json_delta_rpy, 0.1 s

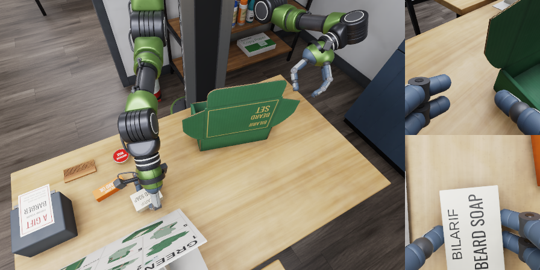R 732 -306 865, 9 -22 -97, -92 -39 0, 47, tips 0 -32 145, 12 32 147, -12 32 147. L 513 213 1000, 72 -45 -53, -53 -85 0, 42, tips 0 30 145, 12 -29 147, -12 -29 147. Base. Camera 991 -194 1517, -56 10 -82, 15 99 1

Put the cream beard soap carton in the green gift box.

{"right": {"position": {"x": -19.8, "y": 6.1, "z": 9.7}, "rotation": {"roll": 0.1, "pitch": 0.4, "yaw": 2.4}, "grip": 0.26}}
